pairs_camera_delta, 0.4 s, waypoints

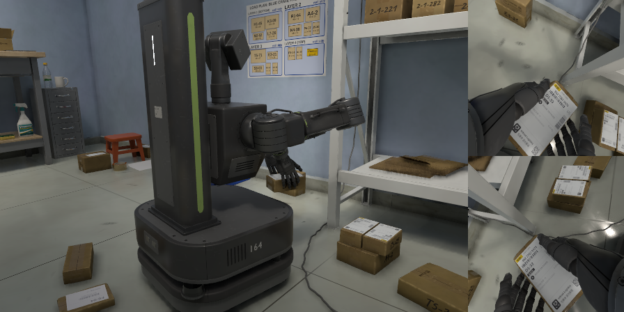R 218 63 1452, 0 34 94, 53 80 -29, 22, tips 58 74 72, 26 105 94, 4 112 100, -17 106 96, -38 89 83. L 218 60 1459, 53 65 -55, -15 -56 -81, 15, tips 50 -79 71, 25 -103 96, 4 -110 101, -17 -104 96, -38 -92 82. Base. Camera 673, -3 -97 -22

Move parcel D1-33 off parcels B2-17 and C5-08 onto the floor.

R: position x=+13 y=+25 z=+35 rotation rx=-0.1 ry=-5.7 rz=-1.1 grip=-5 thumb thumb_x=+0 thumb_y=+0 thumb_z=+0 index index_x=+0 index_y=-4 index_z=+3 middle middle_x=+0 middle_y=-6 middle_z=+4 ring ring_x=+2 ring_y=-7 ring_z=+4 little little_x=+0 little_y=-2 little_z=+1 | L: position x=+14 y=+25 z=+35 rotation rx=-0.4 ry=-5.5 rz=-1.4 grip=-15 thumb thumb_x=+0 thumb_y=+0 thumb_z=+0 index index_x=-1 index_y=+5 index_z=+3 middle middle_x=-1 middle_y=+8 middle_z=+4 ring ring_x=+0 ring_y=+7 ring_z=+4 little little_x=-1 little_y=-3 little_z=-3 | base forward=+0 left=+0 turn_left=+0.0
